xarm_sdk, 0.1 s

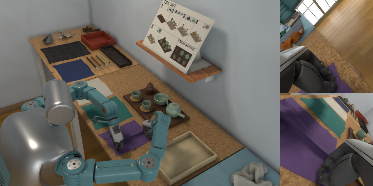R 646 -129 15, 0 1 -100, 14 99 1, 7, tips 15 34 123, 21 44 123, 4 68 124. L 458 -100 16, 0 0 -100, 14 99 0, 0, tips 15 -30 124, 20 -43 123, 4 -45 124. Base. Camera -63 -944 1098, 50 63 -59, 79 -62 1
right.set_servo_cartesian([646.3, -129.5, 14.5, 179.6, 0.1, 172.2])
right.set_gripper_position(61)
right.move_thumb(15.2, 33.9, 123.1)
right.move_index(20.7, 43.7, 122.7)
right.move_middle(3.8, 67.9, 123.8)
left.set_servo_cartesian([457.8, -100.4, 15.6, -179.8, 0.2, 171.9])
left.set_gripper_position(0)
left.move_thumb(15.1, -30.2, 124.1)
left.move_index(20.3, -42.8, 122.9)
left.move_middle(4.4, -45.0, 124.1)
base.move(0.0, 0.0, 0.0)

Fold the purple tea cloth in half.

right.set_servo_cartesian([646.0, -129.1, 11.5, 179.6, -0.1, 172.2])
right.set_gripper_position(0)
right.move_thumb(18.0, 55.8, 114.5)
right.move_index(18.9, 33.1, 117.5)
right.move_middle(4.8, 60.8, 122.7)
left.set_servo_cartesian([458.6, -101.1, 12.7, -179.5, 0.0, 171.9])
left.move_thumb(17.1, -50.2, 118.1)
left.move_index(19.3, -34.8, 118.9)
left.move_middle(4.4, -41.0, 122.1)
base.move(0.1, 0.2, 0.0)
